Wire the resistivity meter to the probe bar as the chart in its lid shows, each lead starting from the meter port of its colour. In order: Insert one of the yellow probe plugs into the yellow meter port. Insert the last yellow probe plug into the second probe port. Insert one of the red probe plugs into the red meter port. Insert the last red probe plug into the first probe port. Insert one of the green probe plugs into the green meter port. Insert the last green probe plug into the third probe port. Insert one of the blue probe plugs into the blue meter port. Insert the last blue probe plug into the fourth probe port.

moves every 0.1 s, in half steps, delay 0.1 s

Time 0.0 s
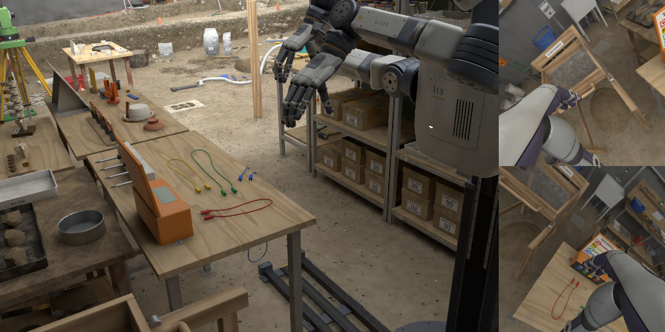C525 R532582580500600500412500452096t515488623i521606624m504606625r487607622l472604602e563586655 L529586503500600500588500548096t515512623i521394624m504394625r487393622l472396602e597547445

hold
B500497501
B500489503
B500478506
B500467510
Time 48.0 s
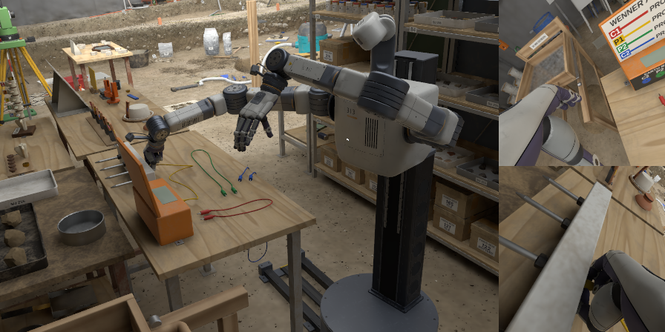C525 R391691668495599487458510590001t517536605i518560609m507543568r490541562l479539556e480628685 L496621558500600500577500563096t515512623i521394624m504394625r487393622l472396602e573581514

Rt500492502i499508497m499501508r500500502
Rt500498500i500502500m500500505
R500500500i500499501m500500502r500500502
R500498503r500500502
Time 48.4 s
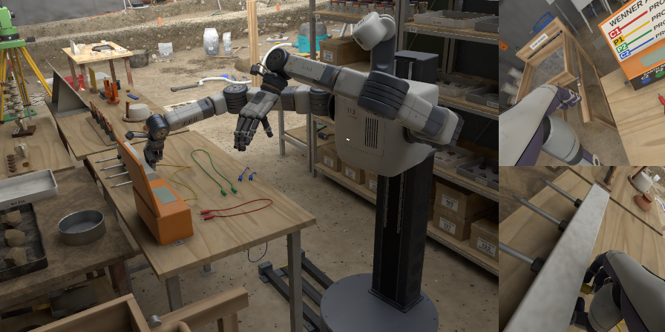C525 R391691669495599487458510590011t517528607i517567608m506543574r490541564l479539559e480628685 L497621559500600500577500563096t515512623i521394624m504394625r487393622l472396602e573581514

R502498504i500498500
R503498506r500499501
hold
hold
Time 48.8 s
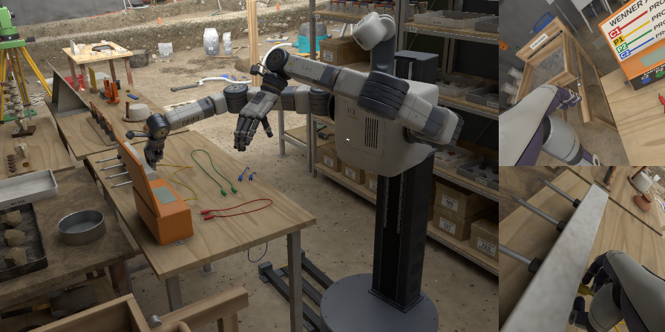C525 R392690670495599487458510590011t517528607i517566608m506543574r490540566l479539559e481628686 L496621559500600500577500563096t515512623i521394624m504394625r487393622l472396602e573581514

Rt500499500i500501500
Rt500498500i500502500
hold
R500496500
R501490501
R506478500
R511464500
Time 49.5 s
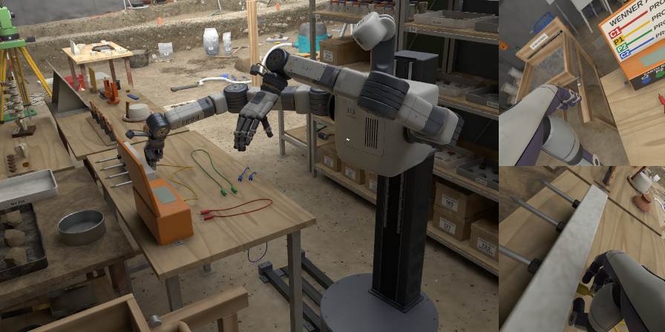C525 R392689670495599487458510590013t517527607i517567608m506543574r490540566l479539559e481627687 L496621559500600500577500563096t515512623i521394624m504394625r487393622l472396602e573581514

R520452494
R528444488
R538446483501500499500e512480525
R545456479503502500500e512482525
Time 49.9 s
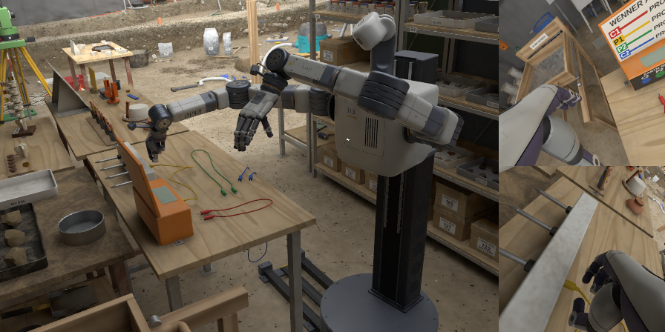C525 R397678668495599487458510590013t517527607i517567608m506543574r490540566l479539559e484624692 L496621559500600500577500563096t515512623i521394624m504394625r487393622l472396602e573581514

R543470478
R536484482
R524494487
hold
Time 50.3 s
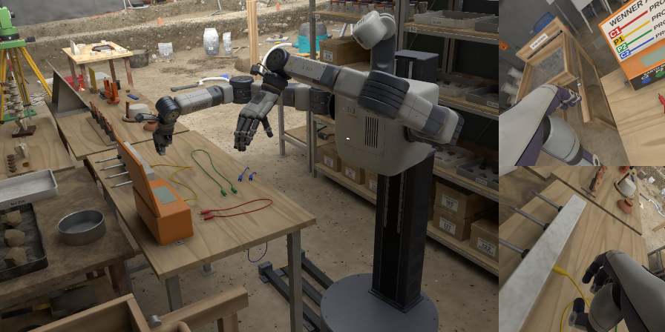C525 R405672664494599488459508591013t517527607i517567608m506543574r490540566l479539559e486623696 L497621559500600500577500563096t515512623i521394624m504394625r487393622l472396602e573581514

hold
hold
Rt500499501i500501502m500500501
Rt501492510i499510512m500501514
Rt500479517i501525517m499516537
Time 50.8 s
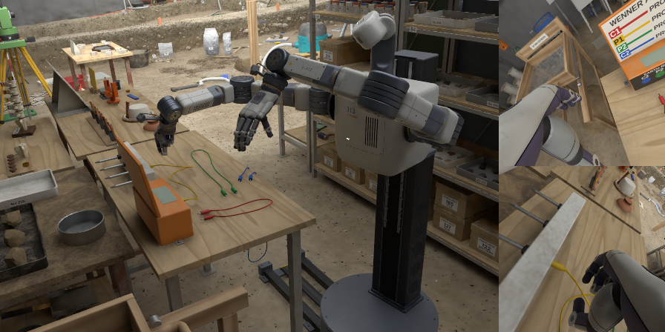C525 R406672663495599488459509591015t517526608i517568610m506543575r490540566l479539559e486623696 L497621559500600500577500563096t515512623i521394624m504394625r487393622l472396602e573581514

Rt499468514i505532512m499547546
Rt500470505i506522504m501558533
Rt498482500i505509500m502539512
Rt498492499i503505499m501522501
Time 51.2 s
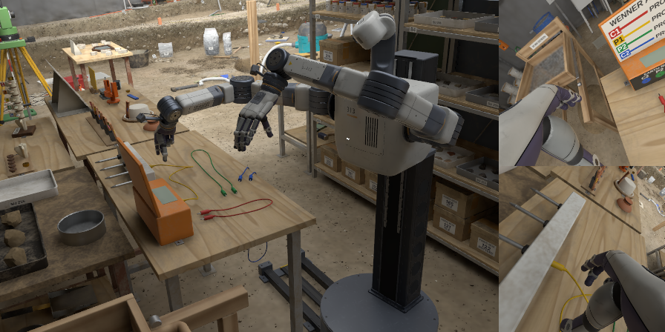C525 R406672663495599488459509591090t517492624i522602625m506593625r490540566l479539559e486623696 L496621559500600500577500563096t515512623i521394624m504394625r487393622l472396602e573581514

hold
hold
R503500497t500501500i500499500m500499500 L501500499
R510502487501500499500t500512501i500485501m500488500 L512502487500498500500
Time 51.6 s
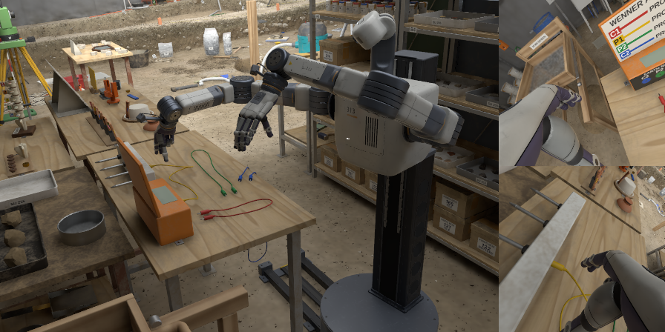C525 R406672663495599488459509591096t515488623i524606624m506606625r490540566l479539559e486623696 L497621559500600500577500563096t515512623i521394624m504394625r487393622l472396602e573581514

R518502473t500515501i500485501m500488500 L525502471501496499500
R528502452503500500500t500515501i500487500m500488500 L540504449503492500500
R541504437t500513500i500488500m500488500 L553506435504488498500
R549504422501502501500t500514500i500488500m500488500 L566506422504486498500
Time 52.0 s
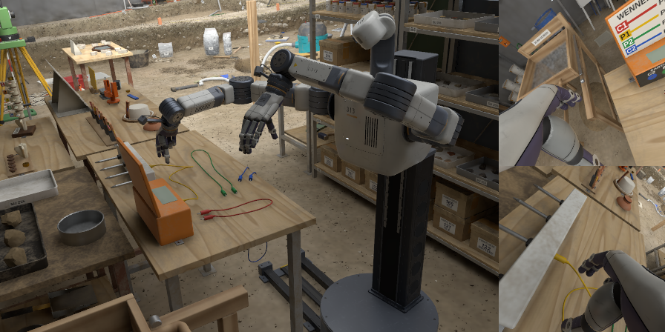C525 R410673656495599489459508591071t515504624i524588625m506592625r490540566l479539559e485623694 L503622551500600501575499567096t515512623i521394624m504394625r487393622l472396602e581582505

R554504414503502500500t500513500i500488500m500488500e482496469 L571506416504486498500e578512441
R556506415503502500500t500511500i500488500m500488500e479496461 L571508416504486498500e585514445
R556506415503502500500t500509500i500489500m500488500e478500457 L572508414503486497500e586518449
R555508412503502500500t500509500i500495500m500489500e476502450 L572508414503486497500e588522451
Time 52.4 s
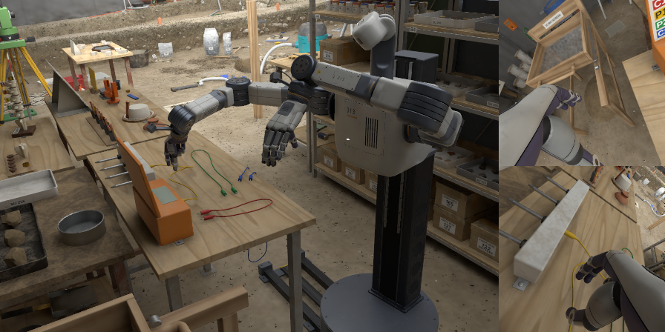C525 R422674638494599491460506592040t515519624i524572625m506576625r490540566l479539559e481623686 L518623533501600504567496574096t515512623i521394624m504394625r487393622l472396602e599586493

R555506412504502498500t500502500i500496500m500495500e477502443 L571506413504486498500e589524458
R555506412t500503500m500496500e477502437 L572508412504486498500
R555508412503502500500t500503499i500497499m500498499e478498436 L572508414504486498500
R554510416503502500500t501512497i499493498m500494498r500501498l500500498 L571506416504486498500
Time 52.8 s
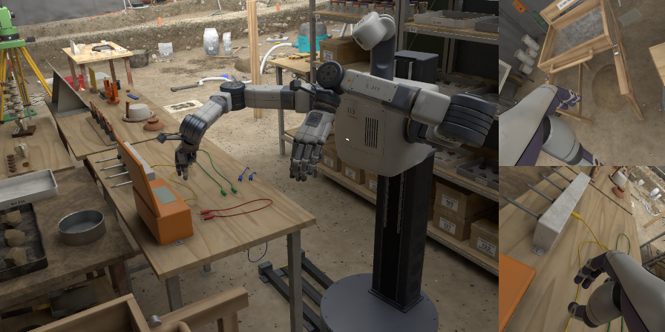C525 R434676619494600494461503592027t515525624i524567625m506568625r490540566l479539559e476623673 L534625514501600508559493581096t515512623i521394624m504394625r487393622l472396602e619592484

R553514418t500503500i500498500m500498500r500501500l500499500 L571508413504486498500
R550520421501500499500t500508498i499497499m500496499r500500498l500500499 L571508413504484498500
R547524426503502500500t499495501i500504501m500503501r500500501l500500501 L572508414503484500500
R541528437503502500500 L572508414503486500500
